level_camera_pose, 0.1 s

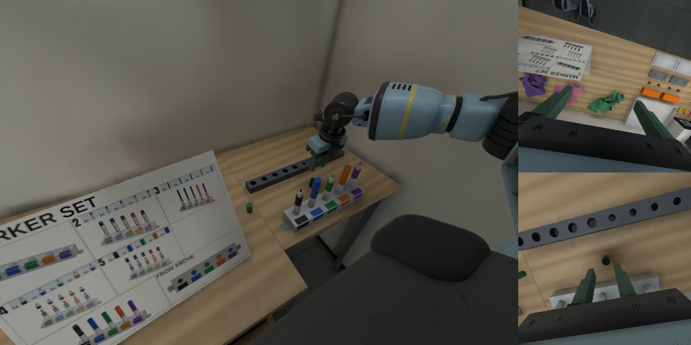R 195 419 497, -7 99 13, 88 0 48, 34. L -502 34 28, 0 100 0, -86 0 -52, 110. Base. Head -31 42. Camera 524, 0 67 74, 100 0 0
R549605374493599513588500548034 L374509257500600500414500448110 B500500500 E500500

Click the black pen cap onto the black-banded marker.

R548613375493599513588500548034 L375508257500600500414500449110
